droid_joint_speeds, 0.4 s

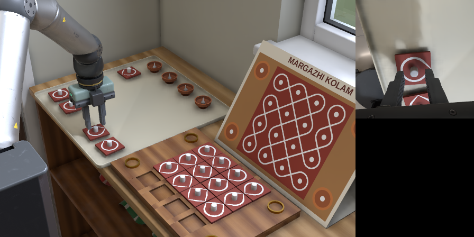R joints 38 36 -11 98 9 46 -47, 413 -389 47, 0 0 -100, -10 -100 0, 31. Torso joints 458. Camera -678 102 851, 68 -48 -56, -58 -82 0

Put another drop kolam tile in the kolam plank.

[0.01, 0.06, 0.01, 0.01, 0.01, -0.07, -0.01, 0.72, 0.000]
